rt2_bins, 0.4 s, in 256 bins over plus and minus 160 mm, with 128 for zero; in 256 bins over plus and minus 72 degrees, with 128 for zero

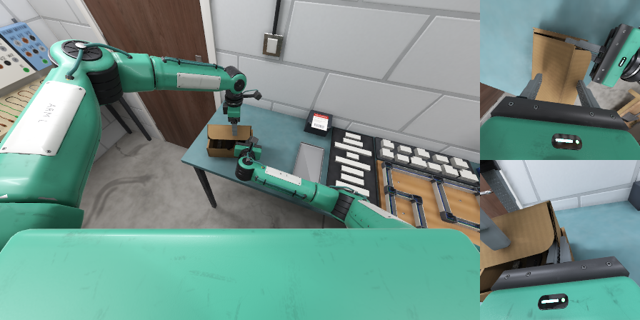R 632 -45 97, 96 -12 -27, -14 -99 -7, 3. L 648 20 160, -5 0 -100, -100 2 5, 72. Base. Head 0 56. Camera 127 0 671, 56 0 -83, 0 -100 0

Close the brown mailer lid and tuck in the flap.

0 128 128 128 128 128 128 244 132 127 120 128 123 127 139 128 128 128 128 128
